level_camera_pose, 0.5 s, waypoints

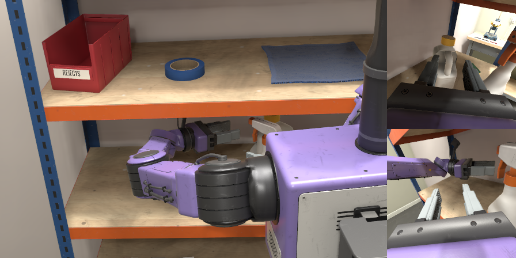R 85 751 1199, -74 5 67, 68 0 74, 45. L 63 769 1408, 92 6 39, 39 0 -92, 50. Camera 1807, -3 47 88, 100 6 0
R521688550426505567568500574045 L516692602592506539539500408050

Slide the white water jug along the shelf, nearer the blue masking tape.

R521709550 L516714602
